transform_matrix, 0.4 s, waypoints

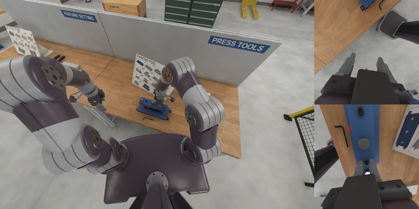R 425 -69 143, 1 0 -100, 94 -34 1, 19. L 359 298 313, 1 0 -100, -96 -28 -1, 66. Base. Camera 9 -5 867, 50 -4 -86, -9 -100 0
right matrix: 0.336 0.942 0.008 0.425 0.942 -0.336 -0.001 -0.069 0.002 0.007 -1.000 0.143; gripper: 0.019
left matrix: 0.282 -0.959 0.007 0.359 -0.959 -0.282 0.001 0.298 0.001 -0.007 -1.000 0.313; gripper: 0.066
base: 0.000 0.000 0.000

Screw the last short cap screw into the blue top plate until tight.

right matrix: -0.509 0.861 0.006 0.425 0.861 0.509 -0.005 -0.069 -0.007 0.003 -1.000 0.143
left matrix: 0.282 -0.959 0.009 0.359 -0.959 -0.282 0.000 0.298 0.002 -0.008 -1.000 0.313
base: 0.000 0.000 -0.001
